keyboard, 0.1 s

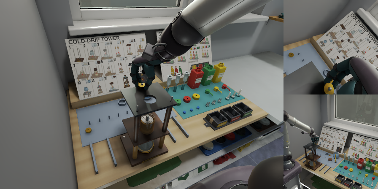R 19 297 422, 1 100 0, -73 1 69, 15, tips 13 32 123, 25 62 124, 5 62 124, -10 43 56, -22 42 51. Base. Camera 1383, 4 63 78, 100 -6 0

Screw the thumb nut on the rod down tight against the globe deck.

> q3 x14 thumb -5 -14 7 index 2 7 3 middle -1 5 3
